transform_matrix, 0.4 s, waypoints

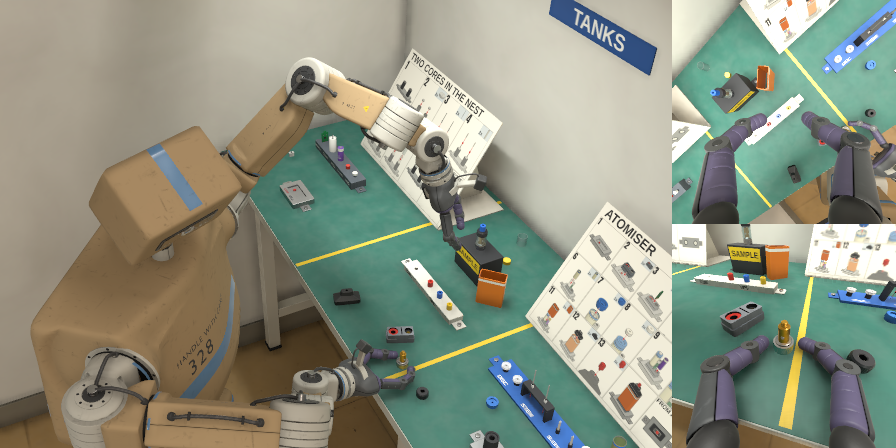R 432 150 10, 61 73 -31, 76 -64 0, 34, tips 0 -26 146, 0 25 147. L 512 309 231, 33 9 -94, -2 -99 -10, 40, tips 0 29 146, 0 -28 147. Base. Camera 540 -931 1227, -17 76 -62, 98 21 -1
right matrix: 0.202 0.765 0.612 0.432 0.236 -0.644 0.727 0.150 0.951 -0.002 -0.311 0.010; gripper: 0.034; thumb: 0.000 -0.026 0.146; index: 0.000 0.025 0.147
left matrix: 0.945 -0.016 0.327 0.512 -0.049 -0.994 0.093 0.309 0.324 -0.104 -0.940 0.231; gripper: 0.040; thumb: 0.000 0.029 0.146; index: 0.000 -0.028 0.147
base: 0.000 0.000 0.000

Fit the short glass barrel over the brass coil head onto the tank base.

right matrix: 0.202 0.765 0.612 0.432 0.237 -0.645 0.727 0.150 0.950 -0.002 -0.311 0.010
left matrix: 0.853 0.141 0.502 0.586 0.076 -0.986 0.147 0.452 0.516 -0.087 -0.852 0.212
